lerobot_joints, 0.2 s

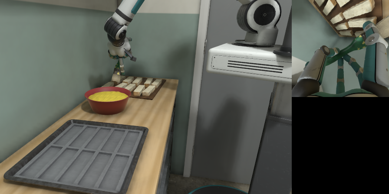R joints -25 39 105 -75 59 57, 647 50 1033, 46 -70 -55, 87 47 14, 18, tips 0 -17 147, 89 -29 145, 9 13 146, -9 14 147, -96 -31 142. Torso joints 764. Base. Camera -24 902 1205, 49 -80 -34, -85 -52 2
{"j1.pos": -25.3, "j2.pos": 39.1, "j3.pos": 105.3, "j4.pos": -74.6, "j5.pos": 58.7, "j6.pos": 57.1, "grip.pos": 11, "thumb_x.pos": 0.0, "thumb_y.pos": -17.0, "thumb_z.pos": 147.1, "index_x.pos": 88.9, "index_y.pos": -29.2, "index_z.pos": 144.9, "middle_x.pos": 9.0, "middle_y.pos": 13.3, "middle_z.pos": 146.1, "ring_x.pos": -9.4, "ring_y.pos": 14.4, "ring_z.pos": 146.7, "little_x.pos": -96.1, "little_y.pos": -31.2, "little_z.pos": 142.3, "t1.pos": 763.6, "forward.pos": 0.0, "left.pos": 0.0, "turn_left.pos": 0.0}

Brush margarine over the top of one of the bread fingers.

{"j1.pos": -29.1, "j2.pos": 38.8, "j3.pos": 106.6, "j4.pos": -78.0, "j5.pos": 60.2, "j6.pos": 54.3, "grip.pos": 2, "thumb_x.pos": 0.0, "thumb_y.pos": 10.7, "thumb_z.pos": 128.4, "index_x.pos": 89.8, "index_y.pos": -29.6, "index_z.pos": 145.0, "middle_x.pos": 4.0, "middle_y.pos": -8.7, "middle_z.pos": 133.1, "ring_x.pos": -4.4, "ring_y.pos": -9.6, "ring_z.pos": 132.7, "little_x.pos": -95.8, "little_y.pos": -31.2, "little_z.pos": 142.5, "t1.pos": 763.6, "forward.pos": 0.0, "left.pos": -0.1, "turn_left.pos": 0.0}
